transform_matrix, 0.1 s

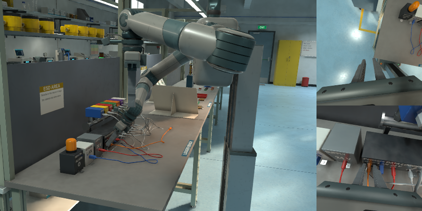R 581 -113 850, 57 -9 -82, -16 -99 0, 27. L 334 497 1219, 0 0 -100, 20 -98 0, 27. Base. Camera 151 1399 1405, 10 -97 -21, -99 -11 4
right matrix: 0.810 -0.155 0.565 0.581 -0.124 -0.988 -0.093 -0.113 0.573 0.005 -0.820 0.850; gripper: 0.027
left matrix: 0.981 0.196 0.000 0.334 0.196 -0.981 0.001 0.497 0.000 -0.001 -1.000 1.219; gripper: 0.027
base: 0.000 0.000 0.000

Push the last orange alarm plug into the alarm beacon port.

right matrix: 0.810 -0.155 0.565 0.579 -0.124 -0.988 -0.093 -0.113 0.572 0.005 -0.820 0.854
